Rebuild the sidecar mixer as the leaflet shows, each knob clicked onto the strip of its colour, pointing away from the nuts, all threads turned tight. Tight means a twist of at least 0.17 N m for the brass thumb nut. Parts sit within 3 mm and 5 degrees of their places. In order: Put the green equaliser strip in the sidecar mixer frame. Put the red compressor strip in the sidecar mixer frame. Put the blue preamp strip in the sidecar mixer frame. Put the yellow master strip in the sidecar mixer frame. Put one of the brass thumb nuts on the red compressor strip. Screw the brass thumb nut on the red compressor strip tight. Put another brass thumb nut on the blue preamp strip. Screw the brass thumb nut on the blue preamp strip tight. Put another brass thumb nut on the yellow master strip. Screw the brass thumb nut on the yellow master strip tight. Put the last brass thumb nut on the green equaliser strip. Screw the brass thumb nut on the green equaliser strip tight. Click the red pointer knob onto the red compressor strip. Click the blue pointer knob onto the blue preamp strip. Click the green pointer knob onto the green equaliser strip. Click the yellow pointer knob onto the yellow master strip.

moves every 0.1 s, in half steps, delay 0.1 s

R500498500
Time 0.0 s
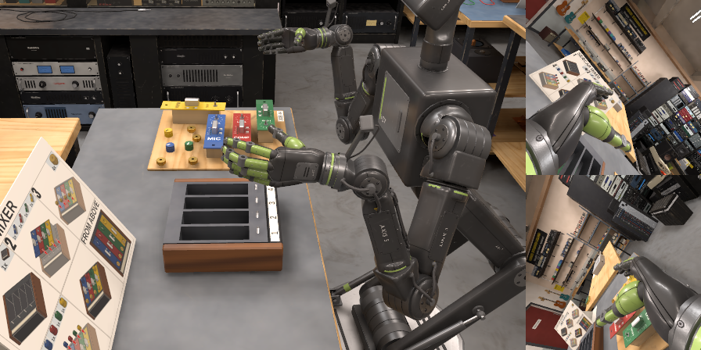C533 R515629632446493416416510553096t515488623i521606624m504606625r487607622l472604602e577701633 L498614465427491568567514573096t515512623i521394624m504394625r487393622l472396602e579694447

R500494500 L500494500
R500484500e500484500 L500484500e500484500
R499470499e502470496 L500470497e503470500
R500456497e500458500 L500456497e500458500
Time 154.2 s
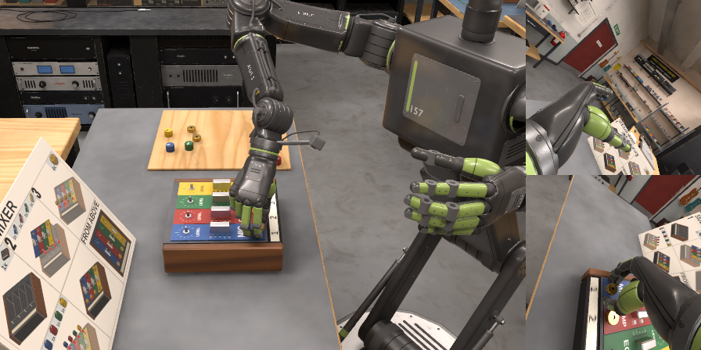C533 R501667467500600502469502405031t515524624i524570625m506570625r490540566l478540559e495584557 L550584392405491528527513595096t515512623i521394624m504394625r487393622l472396602e631664411

R499496501497460500500e505480490
R499496501499460501500e497514506
R501498501500458500500e489550521
R501500501500450500500e486578523
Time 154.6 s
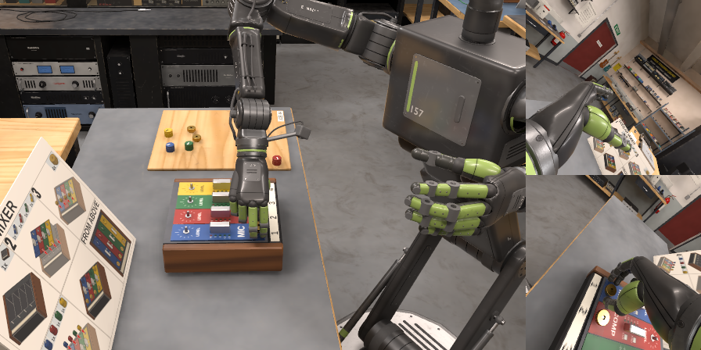C533 R501667466500600501502501400031t515524624i524570625m506570625r490540566l479539560e496580556 L551584391405491528527513595096t515512623i521394624m504394625r487393622l472396602e631664411

R500498503500440500500e488592519
R501498504499436499500e491590502
R500498503497426500500t500504500i500496500m501496500
R501498501499410501500
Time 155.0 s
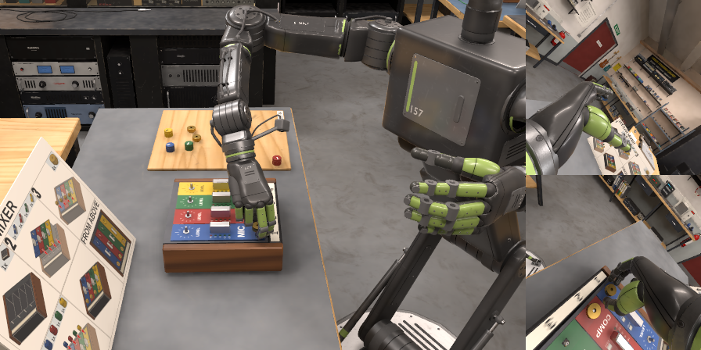C533 R501667467500600501543501410031t515524624i524570625m506570625r490540566l479539560e493598559 L550584391405491528527513595096t515512623i521394624m504394625r487393622l472396602e631664411

R503498500499398501500t500504500i500496500
R500498500500394500500t500503500i500496500m500496500
R500498500500402500500t500503500i500496500e509508406
R501498501500422500500t500503500i500496500m500499500
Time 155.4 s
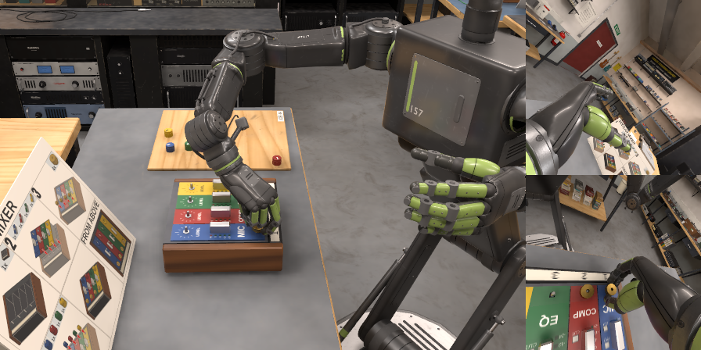C533 R501667467500600500595500470021t515528624i524565625m507565625r490540566l479539560e494607540 L550584391404491528527513595096t515512623i521394624m504394625r487393622l472396602e631664411

R500498503501468501500t500499500i500501500
R501498504501536501500t500504499i499498500m500498500l500500499
R501498504500584503500t501510498i499496499m499495499r500500497l500500498e489492577
R501498504501602501500t501513497i499494498m499495498l501500497
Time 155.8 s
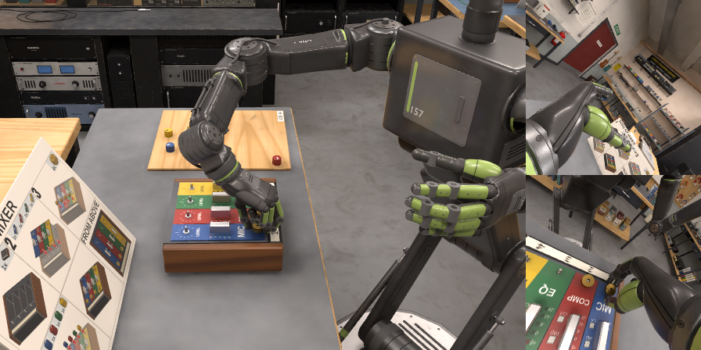C533 R501667467500600500596500473020t515529624i524564625m507564625r490540566l479539559e493606544 L551585391405491528527513595096t515512623i521394624m504394625r487393622l472396602e631664411

R501498501500604500500t502512497i499494498m500494498r500500497
R503498500500602500500m500494497r500500497l501501497e500468575
R503498500500594500500t502512496i499493498m500492497r500500497e504448555
R503498500499578501500r500500497l500500498
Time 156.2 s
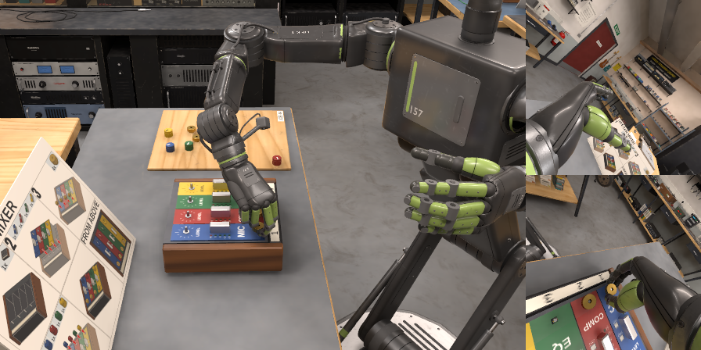C533 R501667467500600501558501419017t514531624i524563625m506564625r490540562l479539556e493602557 L551584392405491528527513595096t515512623i521394624m504394625r487393622l472396602e631664411

R503498500499564501500m500493498r500500497l500500498
R501498501500558500500
R501498501500556500500t503513497r500501498l500501498e503486506
R504500502500558500500e500520506
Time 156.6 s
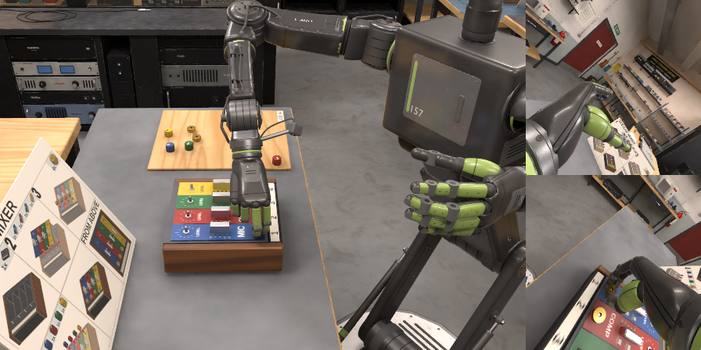C533 R501667467500600501510501400017t514530624i524562625m506563625r491540559l479540553e494593561 L551584391405491528527513595096t515512623i521394624m504394625r487393622l472396602e631664411

R501498501500560500500
R501498501500564500500r499501499l500501499
R501500501500574500500
R501500501500586500500
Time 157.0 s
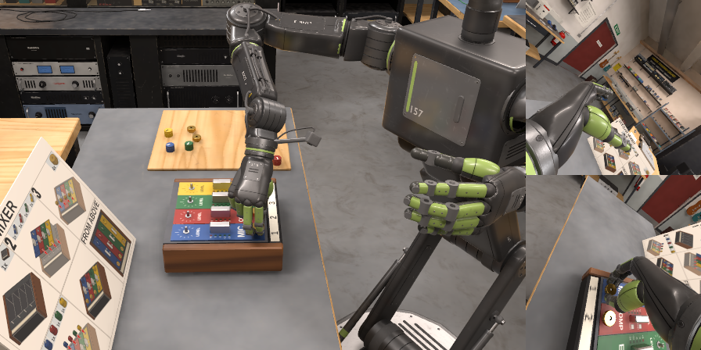C533 R501667467500600501466501406017t515530624i524562625m506563625r490541557l479541552e494596562 L550584391405491528527513595096t515512623i521394624m504394625r487393622l472396602e631664411

R501500501501594501500r500501499l500501499
R500500500501600501500e497516413
R500500500501604501500
R499498501503604500500e511518399
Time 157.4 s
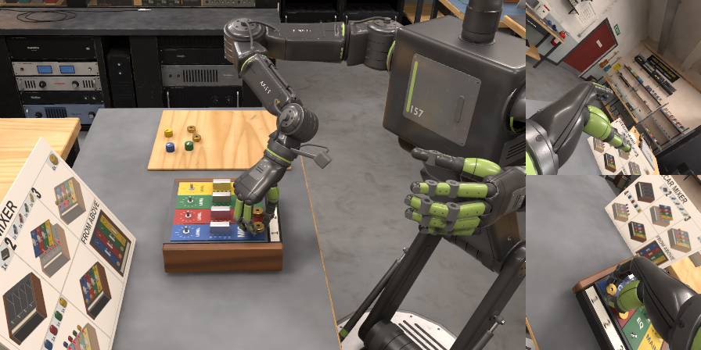C533 R501667466501600500414500450017t515530624i524562625m506563625r490542556l478542551e493601549 L551584391405491528527513595096t515512623i521394624m504394625r487393622l472396602e631664411

R500498503503604500500e516508402
R500500503503600500500t502511497i499496499m500495498r500501500e520478406 Le500500500
R500498503503580500500t501504499i500498500m500498499e522458423
R501498504503556500500t500499500i500501500m500501500r500499500e518462449
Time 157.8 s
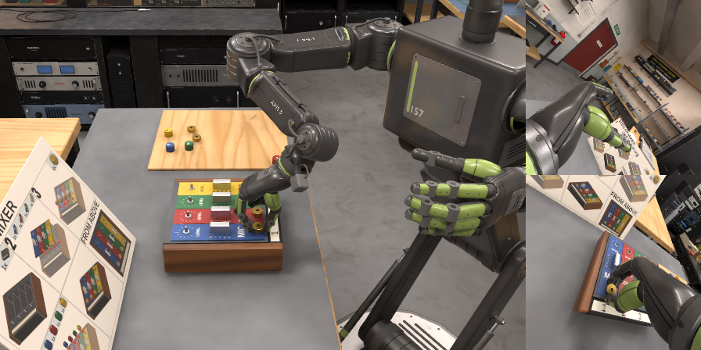C533 R501667466501600499403501524017t515530624i524562625m506562625r490542556l478542551e496601529 L551585391404491528527513595096t515512623i521394624m504394625r487393622l472396602e631664411

R501498504500530500500t500497500i500503500m500503500r500499500
Rt501495500i500505500m500505500
Rt501494500i500507500m500506500r500499502l500499501
Rt501496500r500499506l501498505
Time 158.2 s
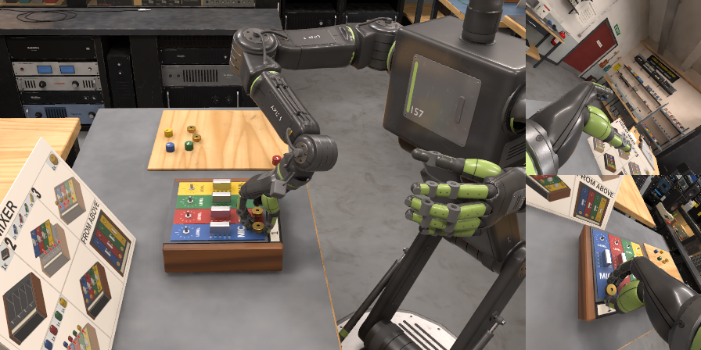C533 R501667466500600499413500549024t514527624i524565625m507566625r490542556l478542551e498597523 L551584391405491528527513595096t515512623i521394624m504394625r487393622l472396602e631664411

R501498501501498499500t500499500r500500505l500498504
R501498501500484500500r500499503l501498506
R501498501500466500500r500500502e495482518
R500498503500436500500r500500502l501500504
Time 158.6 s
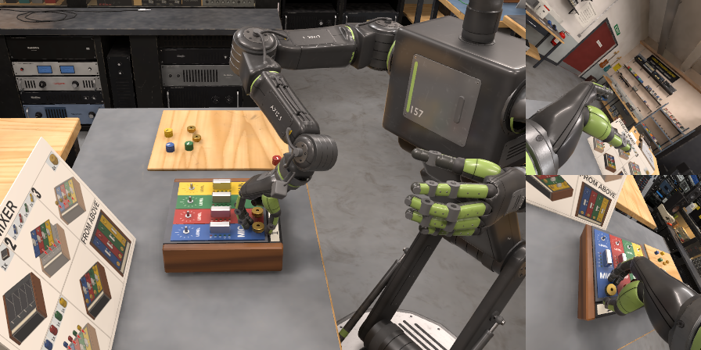C533 R501667466500600500410500544032t515523624i524570625m507570625r490541561l478540556e498596523 L551584391405491528527513595096t515512623i521394624m504394625r487393622l472396602e631664411

R500498503499408499500r500500502l500500502
R501498504499394499500r500500502e483478583
R501498504499392499500r500500502
R503498503499392499500e491484597
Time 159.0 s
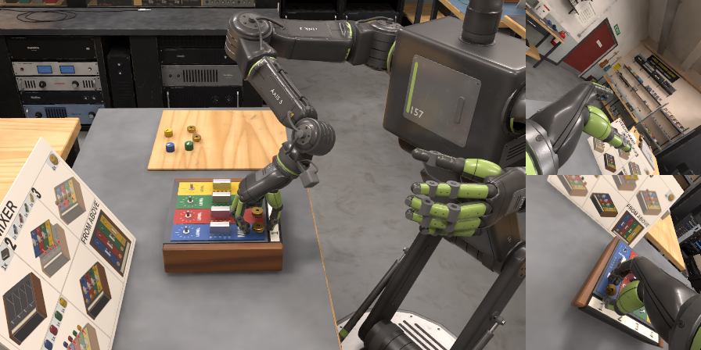C533 R501667466501600501401501483032t515523624i524570625m507570625r490541564l479539559e495591536 L551584391405491528527513595096t515512623i521394624m504394625r487393622l472396602e631664411

R503500503497392500500
R501498501497398500500r500499501e503486575
R501498501497406497500e507472547
R501496501497420497500e510456518
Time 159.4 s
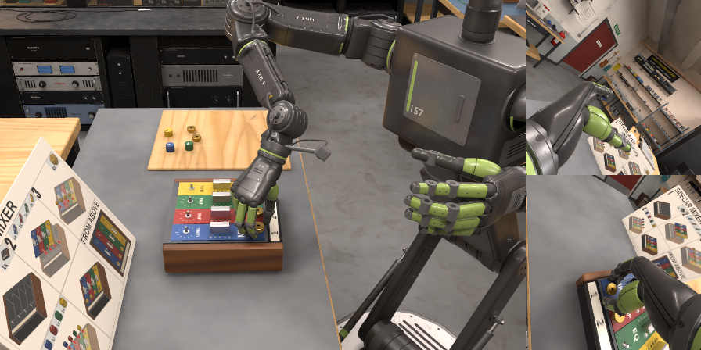C533 R501667467500600502444501417032t515523624i524570625m507570625r490541566l479539559e494588555 L551584391405491528527513595096t515512623i521394624m504394625r487393622l472396602e631664411

R500496500497442500500
R500496500497454500500
R499496501499458499500e503488494
R497496500500460500500e494526511
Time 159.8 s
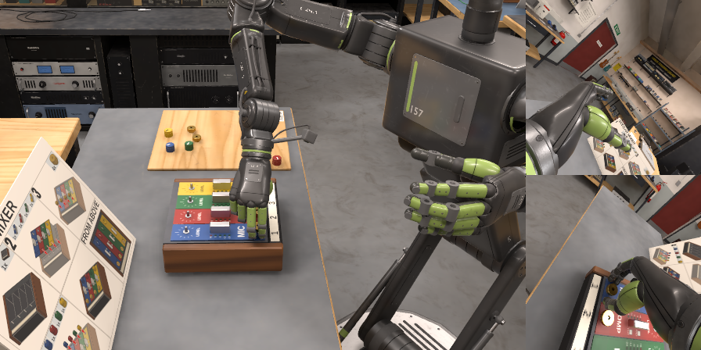C533 R501667467500600501490501401032t515523624i524570625m507570625r490540566l479539559e496580556 L551584391405491528527513595096t515512623i521394624m504394625r487393622l472396602e631664411

R500498500500454500500e488562522
R503500503500446500500e486588521
R501498504497440500500e490590509
R500498503497436500500t500505500i500496500m500496500e493578493
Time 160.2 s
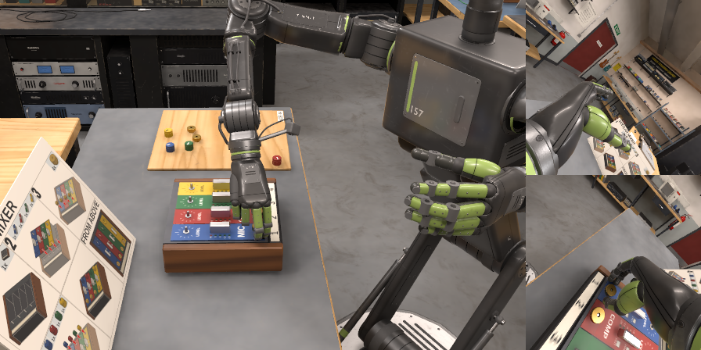C533 R501667466500600501524501403032t515523624i524570625m507570625r490540566l479539559e494591559 L551584391405491528527513595096t515512623i521394624m504394625r487393622l472396602e631664411

R500498503499420501500m500495500
R501498501500404500500t500505500i500496500m500495500
R503496500500396500500t500504500i500496500m500495500
R501500501500394500500t500504500i500496500m499500500e506512405
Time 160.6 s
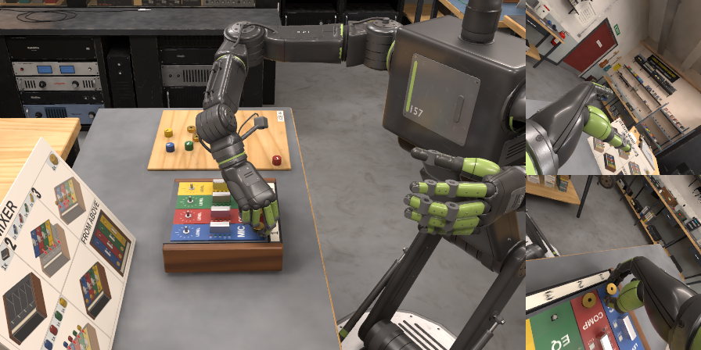C533 R500667467500600500575501433023t515528624i524566625m507566625r490540566l479539559e493605553 L551584392405491528527513595096t515512623i521394624m504394625r487393622l472396602e631664411

R500498503500410500500t500501500i500496500m500501500
R500498503500436500500t500499500i500498500
R501498501500496503500t500505498i499498499m500496499r500500499
R501500501501560504500t500512497i499497499m500493498r500500497l500501498e492494551
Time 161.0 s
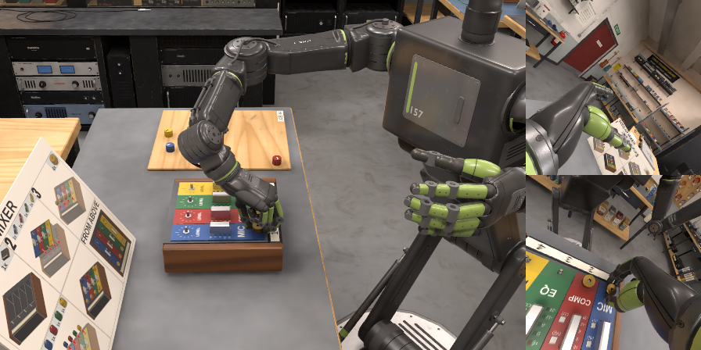C533 R501667467501600500600499492021t516529625i524563625m506566625r490540566l479539559e494607536 L551584391405491528527513595096t515512623i521394624m504394625r487393622l472396602e631664411

R501498504501594501500t501514496i499496499m500493498l501500497
R503498503500602500500t501514496i499495498r500500497l501501497e495482590
R501498501500602500500t502514496i499494498m499493497r500500497l501501498
R503498500500598500500r500500497l500500498e502464565
